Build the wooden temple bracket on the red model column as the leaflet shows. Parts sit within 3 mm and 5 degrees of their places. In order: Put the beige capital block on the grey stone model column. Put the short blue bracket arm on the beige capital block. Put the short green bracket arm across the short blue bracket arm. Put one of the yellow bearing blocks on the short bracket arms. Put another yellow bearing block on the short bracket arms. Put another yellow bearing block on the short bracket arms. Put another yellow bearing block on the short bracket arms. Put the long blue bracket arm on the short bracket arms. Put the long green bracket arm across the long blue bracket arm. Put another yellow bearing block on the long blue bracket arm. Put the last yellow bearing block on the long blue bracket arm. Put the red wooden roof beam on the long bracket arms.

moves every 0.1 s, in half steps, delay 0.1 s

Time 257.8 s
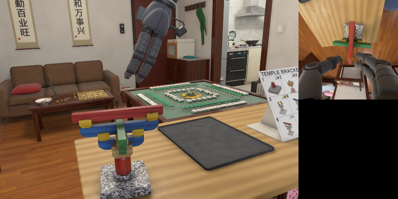C516 R490523400456590503513510401039t500468676i515530678m485530678e629421424

done
